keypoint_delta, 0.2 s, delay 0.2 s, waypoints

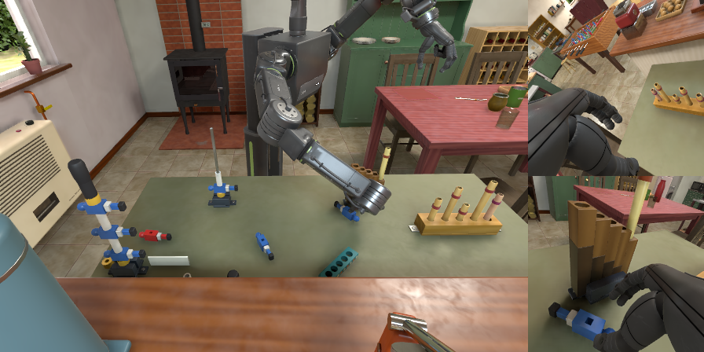R 280 584 651, -26 88 39, 83 0 55, 43, tips 12 11 105, 20 67 105, 6 67 105, -8 34 55, -18 33 50. L 480 214 834, 0 100 0, -81 0 58, 45, tips 13 -11 104, 20 -68 105, 5 -68 105, -8 -34 56, -18 -33 50. Base. Camera 643, -1 58 82, 100 3 0

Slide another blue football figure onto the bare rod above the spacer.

R486534520507499505492499495t500506500i500495500m500495500r500500499l500500499 L500500500496500502503500497t500500500i500500500m500500500r500500499l500500500 B500500500
